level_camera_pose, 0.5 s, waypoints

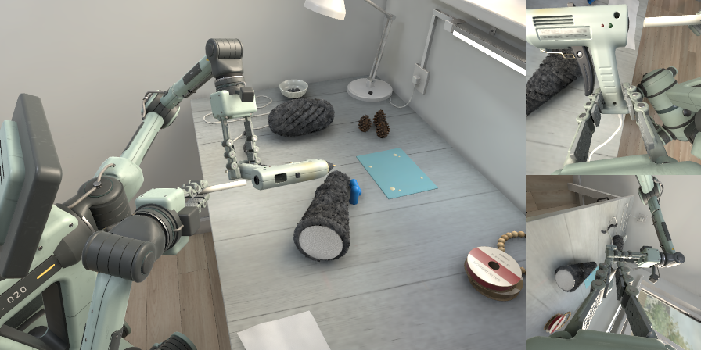R -128 445 497, 20 41 89, -3 -90 43, 9. L -59 509 647, 13 84 -52, -78 -24 -58, 36. Camera 718, -2 64 77, 100 4 0
R468611374520541589497410543009 L485627412513584448422476442036

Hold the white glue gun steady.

R470612375520541589497410543000 L485627412514584447422476442000
